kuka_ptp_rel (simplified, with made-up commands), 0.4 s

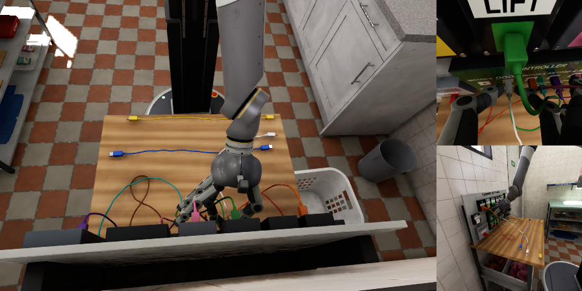R joints 7 58 12 104 37 -34 76, 754 -7 962, 68 -12 -73, -21 -98 -3, 19, tips 0 -22 175, 30 118 162, 0 20 178, -30 119 162. Torso joints 965. Camera 861 -120 1565, -45 17 -88, 16 98 11

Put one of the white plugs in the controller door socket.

PTP_REL {A1 1.72, A2 -7.73, A3 2.16, A4 11.64, A5 -1.35, A6 -4.02, A7 2.58}
GRIP(24.9)
SET_index({index_x 0.0, index_y 0.5, index_z -0.2})
SET_middle({middle_x 0.0, middle_y -1.7, middle_z 0.0})
SET_ring({ring_x 0.0, ring_y 1.3, ring_z -1.4})
